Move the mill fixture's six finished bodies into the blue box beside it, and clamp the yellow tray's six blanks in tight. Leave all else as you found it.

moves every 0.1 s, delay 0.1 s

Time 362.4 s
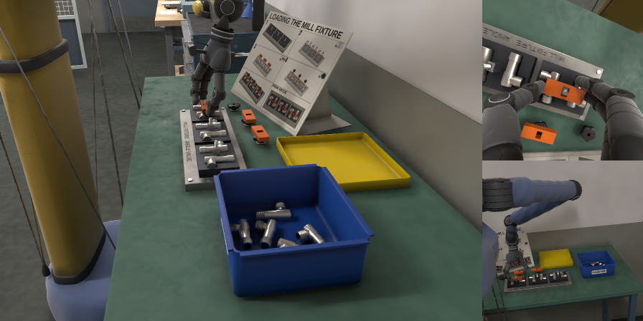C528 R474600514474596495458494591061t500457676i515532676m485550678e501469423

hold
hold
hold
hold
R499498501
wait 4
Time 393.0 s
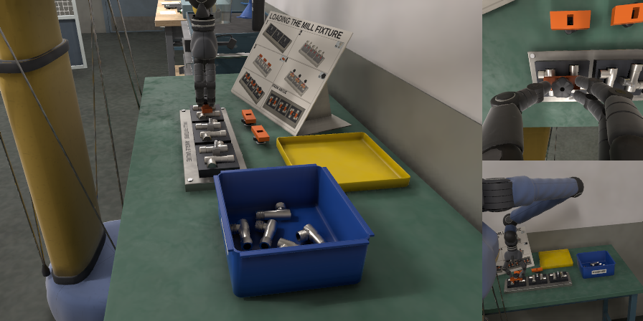C528 R474594515500600500515500401042t500467677i515532678m485531678e500464421

R499498501500477500500t500502500i500499500m500499500
R499499501500486500500t500507498i500495499m500496499
Rt500513495i500492497m500492497
Rt500519493i500487496m500488496
hold
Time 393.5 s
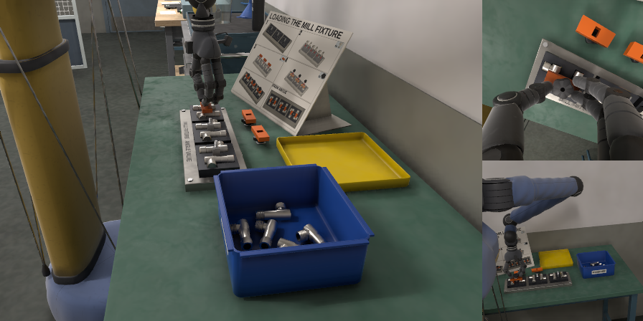C528 R474594516500600500551500414032t500471676i515526677m485526677e501463421

Rt500519494i500490498m500489498
R499498499500504500500
R499498499500512500500
R499498500500522500500m500489497e496498494
R499499500500532500500
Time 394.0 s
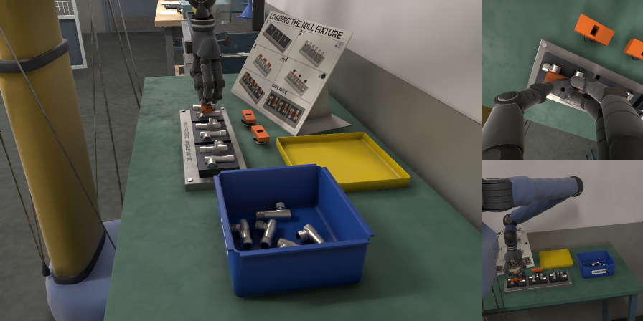C528 R474594516500600500545500411029t500472676i515523677m485524677e500463421

R499499500499539500500
R499498499499545500500
R499499500500548500500e494502492
R499499500500549500500
R498499500500549500500
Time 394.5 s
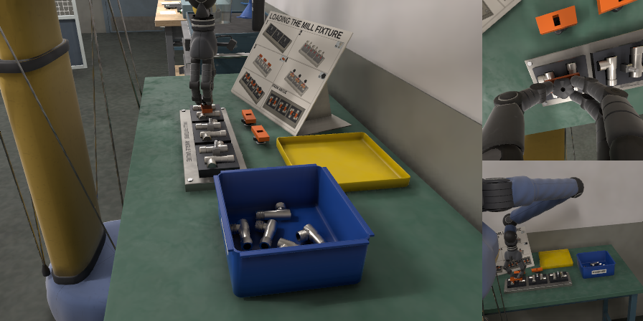C528 R474595516500600500476500403029t500472676i515523677m485524677e500465420

R498499500500549500500
R498499500500549500500e494502494
R498499500499549500500
R498499501499549500500
R498499501500549500500e494503493
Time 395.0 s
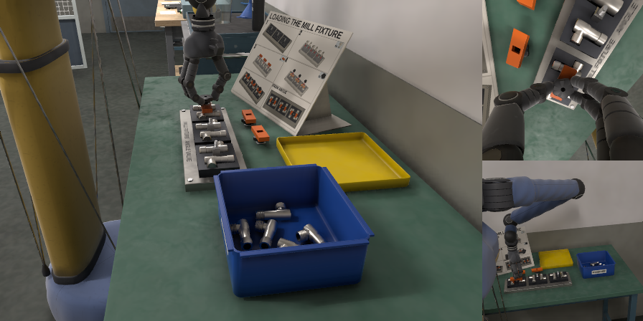C528 R474595515500600500410500457029t500472676i515523677m485524677e498466419

R498499500500549500500
R498499501500549500500
R498499501500549500500e494503494
R498499501500549500500
R499499501499549500500
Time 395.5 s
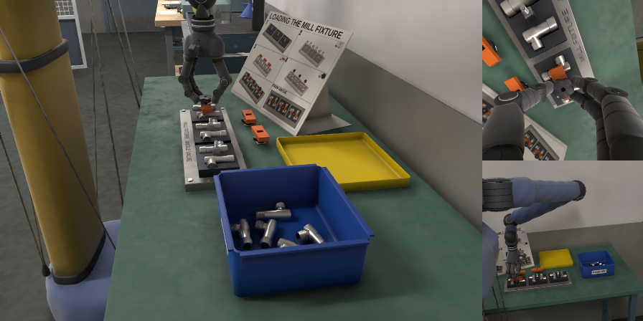C528 R474595515500600500409500542029t500473676i515524677m485524677e497468418

R499499501499549500500e496503494
R499499502500548500500
R499499502500548500500
R499499502500548500500e495502495
R499499502500548500500
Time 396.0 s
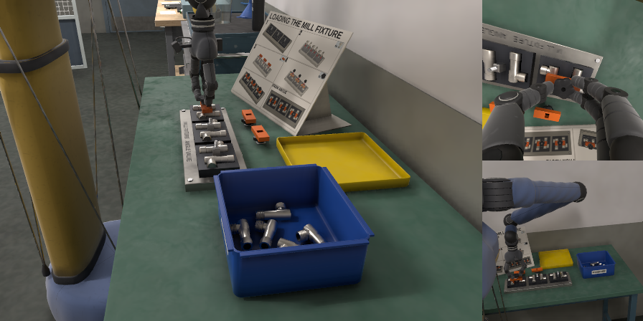C528 R474595515500600500475500597029t500473676i515524677m485525677e495471417

R500499502499548500500
R500499502499548500500e497503496
R500499502500548500500
R500499501500548500500
R500499501500546500500e495501495
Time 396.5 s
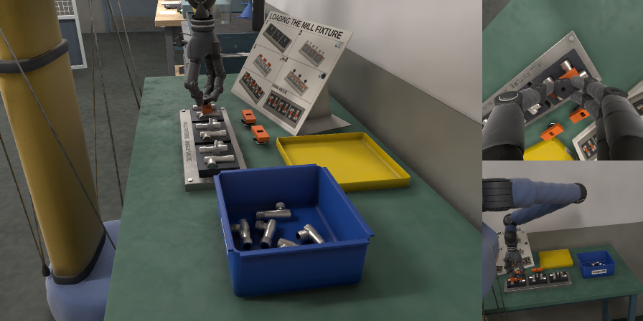C528 R474595515500600500559500581029t500473676i515524677m485525677e494472416

R500499501499542500500
R501499501499535500500t500512497i500493498m500492498
R501499501500525500500t500503499i500498499m500498499
R500499500500514500500t500499500i500501500m500501500
R500499500500501500500t500499499i500503500m500503500
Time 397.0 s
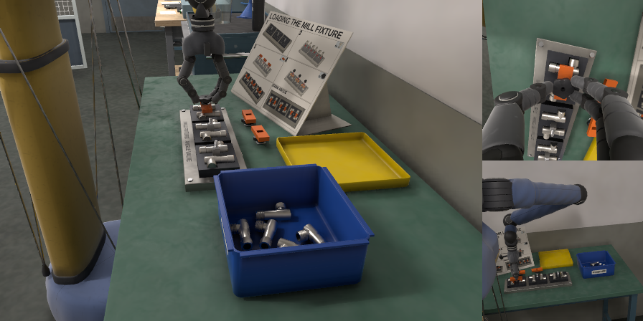C528 R474595515500600500597500525030t500472677i515524677m485525677e494474416

R500499501500489500500t500498499i500504500m500504500
R499499501500476500500t500497499i500504500m500504500e499495498
R499499501500465500500t500498500
R499499501500456499500i500503500m500502500
R499499501500452499500m500502501e499497499
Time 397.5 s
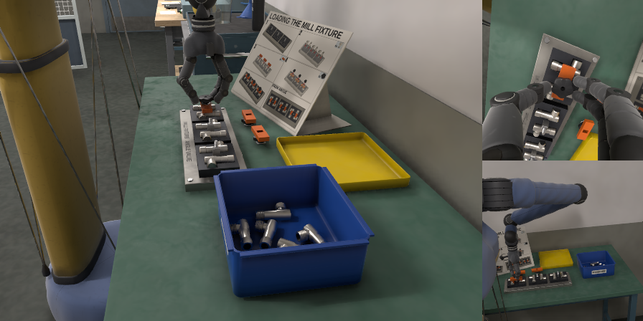C528 R474595515500600500587500550039t500468676i515529677m485529677e494473416

R499498501500451500500i500502501
R499498502500451500500t500499501i500502501
R499499501500451500500m500501500e499496498
R499499501500451500500
R499499501500451500500e499496499
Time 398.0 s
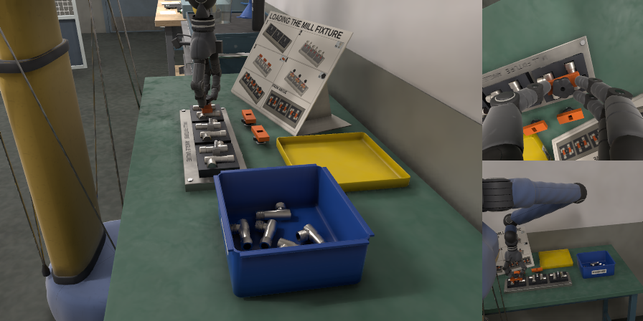C528 R474595515500600500515500599043t500466677i515532678m485532678e495471417

R498499501500451499500
R499499501500451499500e499495497
R499499501500451500500
R499498501500451500500
R499499501500451500500e499496497
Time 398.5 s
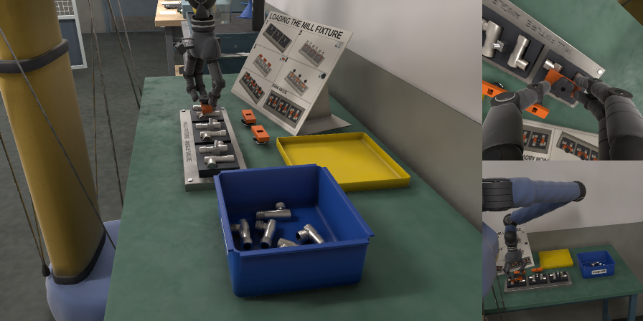C528 R474595515500600500432500573043t500466677i515532678m485532678e496469418

R499499501500451500500
R499499501500451500500e500494498
R499498501500452500500
R499498501500451499500
R498499501500451500500e499497497
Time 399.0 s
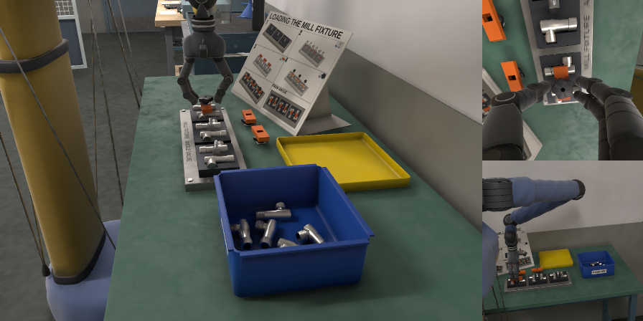C528 R474595515500600500400500492043t500466677i515532678m485532678e498467419

R498499501500451500500
R499499502501451500500e499493497
R499499502501451500500
R499498501500451500500
R499499500500451500500
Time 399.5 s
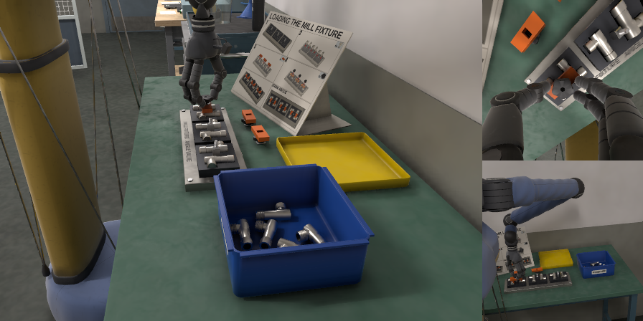C528 R474595515500600500444500417043t500466677i515532678m485532678e499465420

R499499501500451499500e499496498
R499499501500452499500
R499498502500457500500e500494497
R499499501500463500500t500505500i500496500m500496500
R499499501500472500500t500511500i500489500m500489500
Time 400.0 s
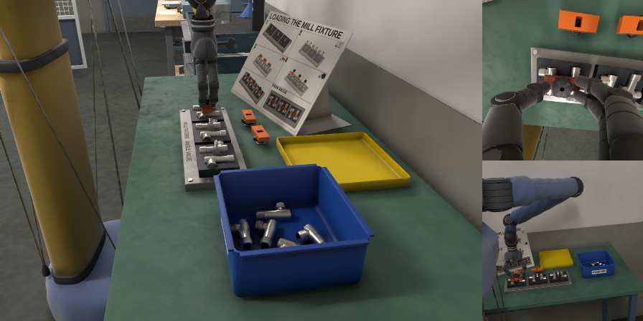C528 R474595515500600500527500404043t500466677i515532678m485532678e500464421

R499499501500482500500t500506498i500496499m500496499
R499498500500492500500t500510496i500493498m500494498
Rt500517493i500490496m500490496
R499499500500500500500t500518493i500489496m500489496
Rt500520493i500488496m500488496
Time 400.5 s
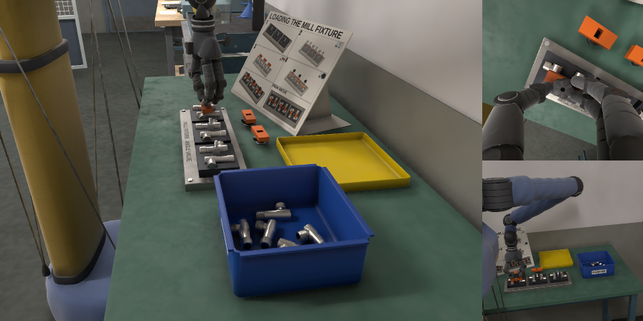C528 R474595516500600500554500416030t500472676i515524677m485525677e500463421

Rm500489497
R499498500500502500500i500489497
R499498500500509500500
R499498500500517500500e497497496
R499498500499528500500
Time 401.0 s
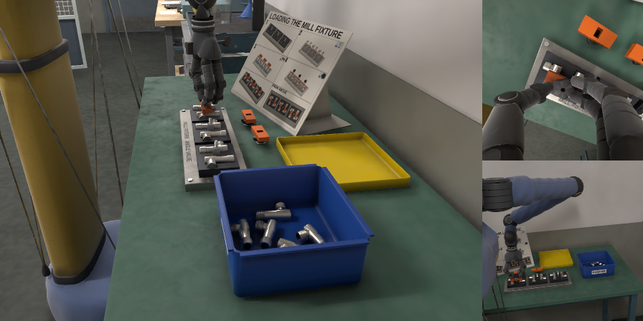C528 R474595516500600500551500414029t500473676i515524677m485524677e500464421

R499498500499537500500
R499498500500543500500
R499498499500547500500e492503491
R499498499500549500500
R498498500500549500500e494502493
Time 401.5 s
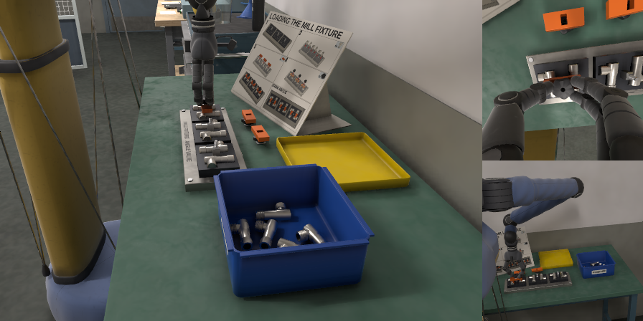C528 R474595516500600500487500401029t500472676i515523677m485524677e500465420

R498498500500549500500
R498498500499549500500
R498498500499549500500e495504494
R498498501500549500500e495501494
R498498501500549500500
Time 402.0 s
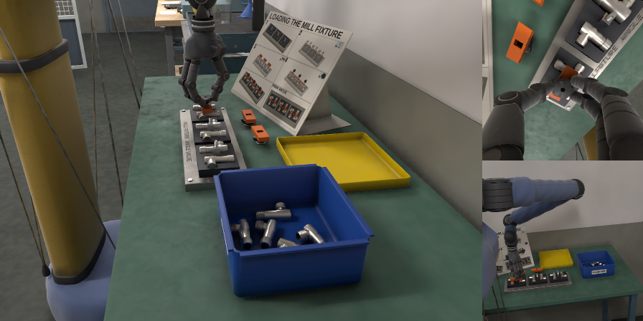C528 R474595515500600500416500446029t500472676i515523677m485524677e498467419

R498498501500549500500
R498498501500549500500e494503494
R498498501500550500500
R499498501500550500500
R499498501500549500500e494502495
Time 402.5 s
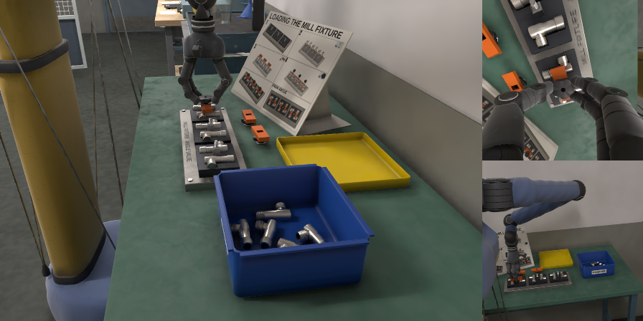C528 R474595515500600500405500531029t500473676i515524677m485524677e497469418

R499498501499548500500
R499498502499548500500
R499498502500548500500e494503494
R499498502500548500500
R499498502500548500500
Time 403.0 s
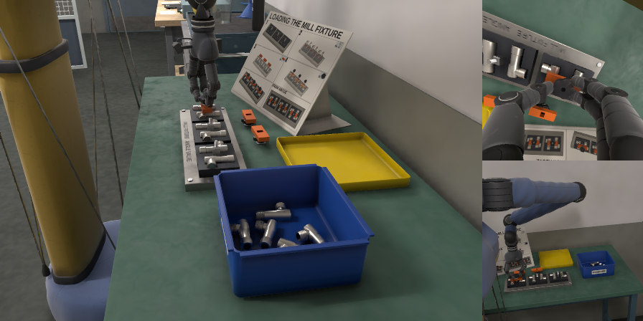C528 R474595515500600500464500593029t500473676i515524677m485525677e496471417

R500498502500548500500e495501495
R500498501500548500500
R500498501499548500500
R500498501499548500500e496502496
R500499502500547500500t500518494i500487496m500488496
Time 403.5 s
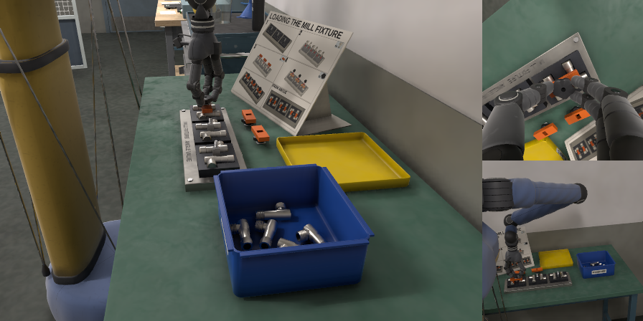C528 R474595515500600500549500587029t500473676i515524677m485525677e494473416

R500499501500543500500
R500498501500538500500t500516495i500489497m500490497e496500497
R500499501499529500500t500507498i500496499m500496499
R501499501499519500500t500499500i500501500m500501500
R500498500500507500500t500498500i500502500m500502500
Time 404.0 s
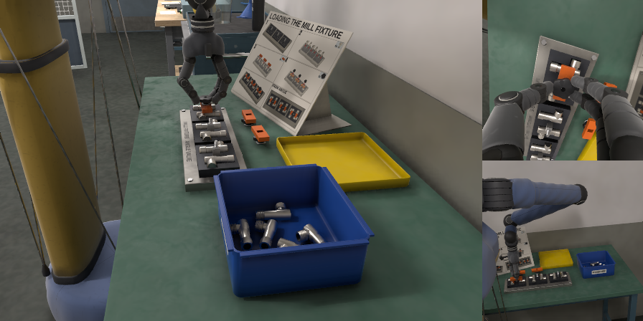C528 R474595515500600500595500532029t500472676i515524677m485524677e494474416

R500499500500495500500t500498499i500504500m500503500
R499499501500481500500t500498499i500504500m500505500
R499499501500469500500
R499499501500460499500t500499500i500502500m500502500e499496499
R499499501500454499500i500502500m500501500
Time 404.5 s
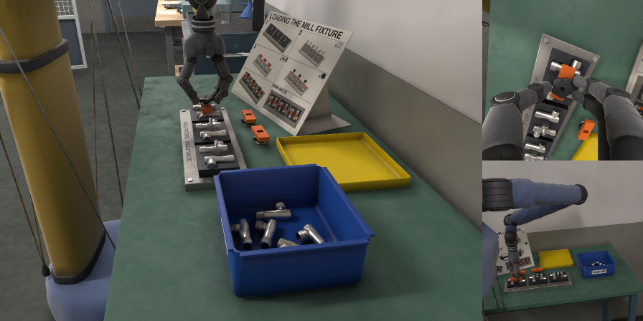C528 R474595515500600500587500549038t500468676i515529678m485529677e494474416

R499498502500452500500i500503501m500502501
R499498501500452500500t500499501e499494497
R499499501500452500500i500502500
R499499501500451500500
R498499501500451500500e499496498
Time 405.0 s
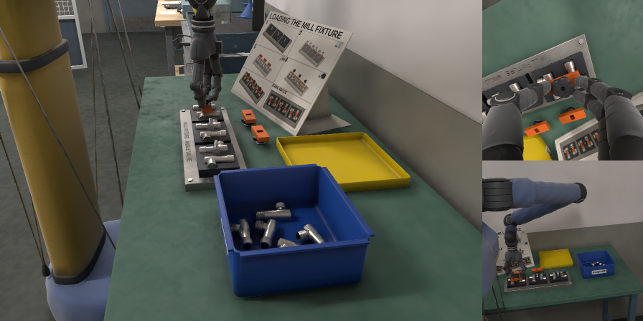C528 R474595515500600500520500598042t500467677i515532678m485531678e495471417

R499498501500452499500
R499498501500452499500
R499499501500452500500e499495497
R499499501500452500500
R499499501500452500500
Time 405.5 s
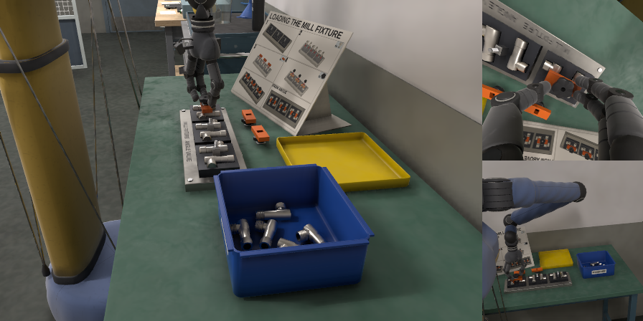C528 R474595515500600500436500577043t500467677i515532678m485531678e496470418

R499499501500451500500e499496497
R499499501500451500500
R499498501500452499500
R498498501500452500500e499495498
R498499501500452500500
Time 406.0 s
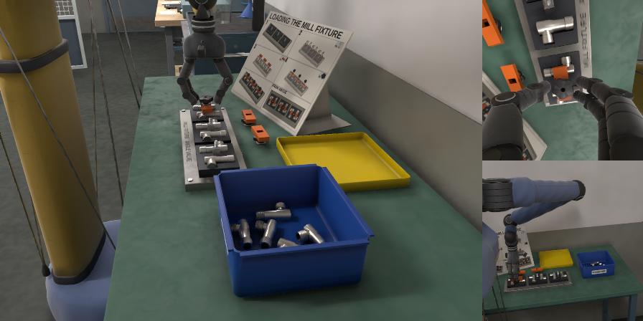C528 R474595515500600500400500499043t500467677i515532678m485531678e497468418

R499499502500453500500e500495497
R499499502500458500500
R500498501500465500500t500506500i500495500m500494500
R499499501500475500500t500505500i500496500m500497500e498496494
R499499501500485500500t500507498i500496499m500495499
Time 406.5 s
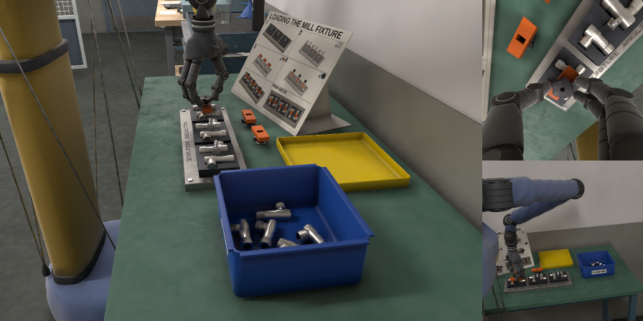C528 R474595515500600500431500428040t500468677i515531678m485530678e499466420

R498499501500493500500t500512496i500492498m500492498
Rt500518493i500488496m500487496
Rt500518494i500489497
Rt500519494i500490498m500486496
R497498500500501500500t500522492i500488497m500484495
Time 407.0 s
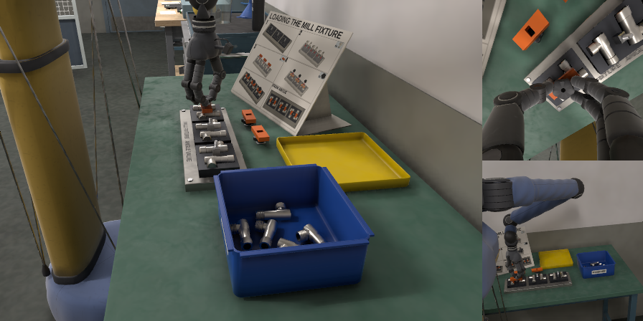C528 R475595515500600500442500419030t500473676i515524676m485526677e499466420

R497498500500504500500t500523491i500487496m500483494
R497498500500508500500t500524491
R497498501500513500500
R497498501500520500500
R497498501500529500500e495501494
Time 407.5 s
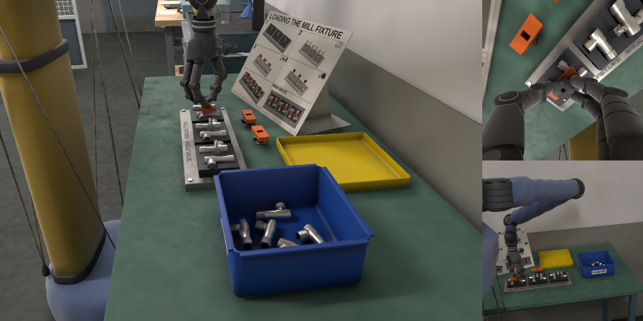C528 R475595515500600500431500427029t500473676i515523677m485525677e499466419

R497498501500535500500
R497498501499539500500
R497498501499539500500e497502496
R498499502500537500500
R498498502500534500500
